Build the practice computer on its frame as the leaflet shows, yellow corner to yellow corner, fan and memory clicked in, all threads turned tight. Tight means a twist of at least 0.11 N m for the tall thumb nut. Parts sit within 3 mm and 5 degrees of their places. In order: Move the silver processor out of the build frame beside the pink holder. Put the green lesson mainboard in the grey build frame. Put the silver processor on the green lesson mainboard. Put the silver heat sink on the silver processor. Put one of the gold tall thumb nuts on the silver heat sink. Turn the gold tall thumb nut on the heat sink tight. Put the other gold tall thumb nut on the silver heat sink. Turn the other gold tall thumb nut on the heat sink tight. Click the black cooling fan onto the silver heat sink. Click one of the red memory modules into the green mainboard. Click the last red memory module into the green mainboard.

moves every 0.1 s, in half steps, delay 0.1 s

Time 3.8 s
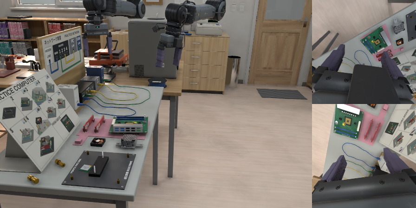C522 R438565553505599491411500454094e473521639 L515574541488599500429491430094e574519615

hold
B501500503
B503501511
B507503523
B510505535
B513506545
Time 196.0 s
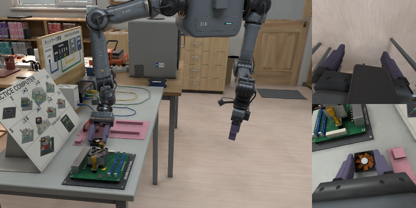C522 R442645497490561422401500512048e434531574 L592651529488599496459491409094e621597619

R500500500500500500490
R500500500500500500490
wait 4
R500484500
R502464496
R503448480
R507442462
R514438441
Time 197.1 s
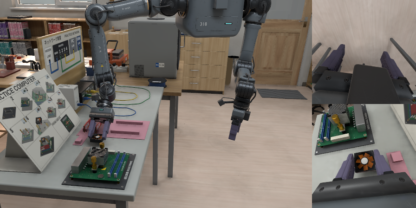C522 R443634493490561422401500512048e433522574 L592651529488599496459491409094e621597619

R517442425500498500500
R520450416
R520460411
R521476410502498499500
R521488410
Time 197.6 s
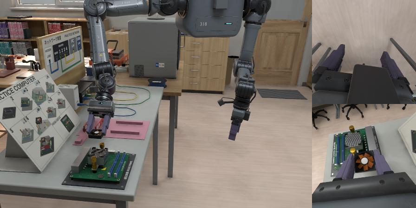C522 R448623473491561422401500511048e434522571 L592651529488599496459491409094e621597619

R519500421500498500500
R517508435
R511508455
R508506470
R503502483
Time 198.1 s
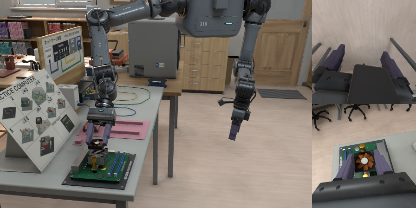C522 R452624454492562422400500510048e438534566 L592651529488599496459491409094e621597619

hold
hold
hold
R501502502
R501504502
R501506502500498500500
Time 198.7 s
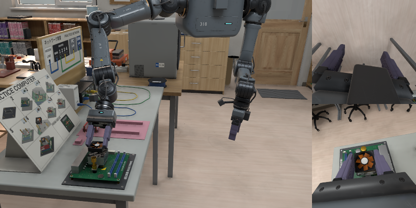C522 R452624454492562422401500510048e438535566 L592651529488599496459491409094e621597619

R501508502
R501508502
R500510500
R500510500
R500508500
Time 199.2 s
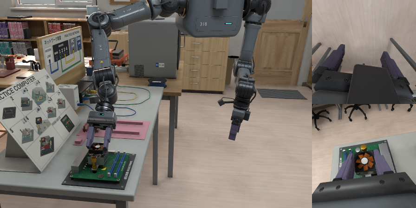C522 R453626454493562422400500509048e439536566 L592651529488599496459491409094e621597619

R500508500
R500508500
R500506500
hold
hold
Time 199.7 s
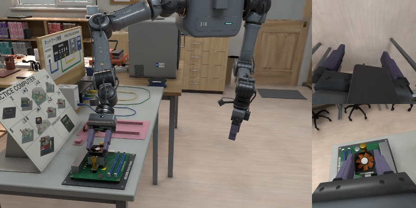C522 R453628454493561421400500509048e439537566 L592651529488599496459491409094e621597619

R500510503
R501516504
R500522507
R500528507
R500528507
hold
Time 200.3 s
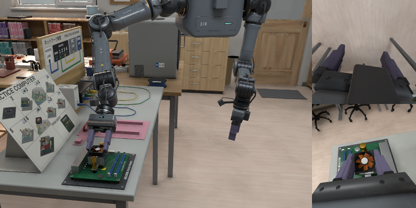C522 R453628454493560421400500509048e439538566 L592651528488599496459491409094e621596619

R501518504
R501512504
R501510504
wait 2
R500504503503500500500
R500498503500500500500
R500496503
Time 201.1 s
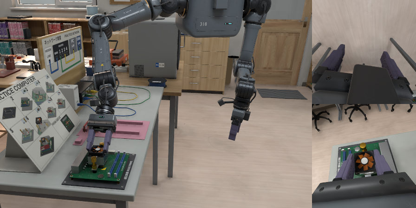C522 R453628454493560421400500509048e439538566 L592651528488599496459491409094e621597619

hold
hold
R498500501
hold
hold
hold
R500500503500500500511
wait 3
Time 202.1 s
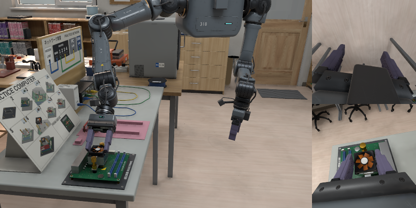C522 R452628454493560421400500509059e439538566 L592651529488599496459491409094e621597619

R501494502
R500478507
R498468524
R492472550
R487482574
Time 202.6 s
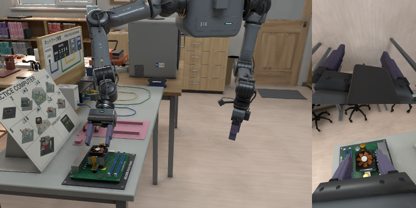C522 R452623460493560421400500510059e436529569 L592651528488599496459491409094e621597619

R484496591
R484504601503500500500
R482508605
R481506603500500500464
R481508603
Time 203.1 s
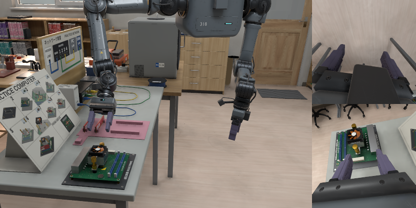C522 R447623487492561421400500510059e433513573 L592651529488599496459491409094e621597619

R483508602
R483508602502500499500
R483508602
R481506603
R482508605
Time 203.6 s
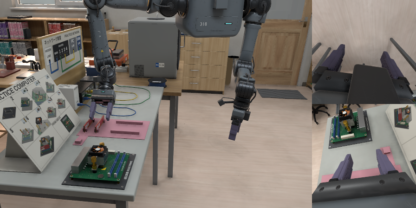C522 R442624519493562422400501510045e433508574 L592651529488599496459491409094e621597619

R484508603501500502500
R483508596
R484508583
R488506568
R492504550
